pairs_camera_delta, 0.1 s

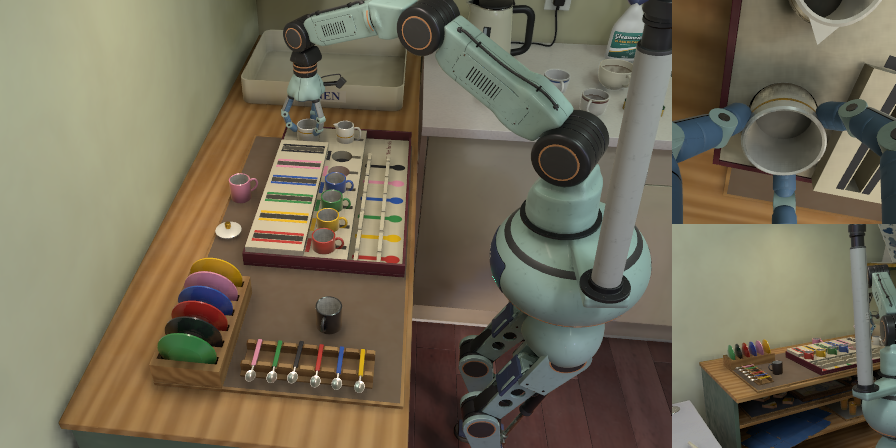R -74 -258 1685, 1 77 63, -37 59 -72, 51, tips 0 -34 146, 29 16 147, -29 17 146. Base. Camera 940, 0 -78 -63

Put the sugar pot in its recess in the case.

position x=+0 y=+5 z=+4 grip=-15 thumb thumb_x=+0 thumb_y=+11 thumb_z=-3 index index_x=-14 index_y=-8 index_z=-5 middle middle_x=+12 middle_y=-8 middle_z=-4
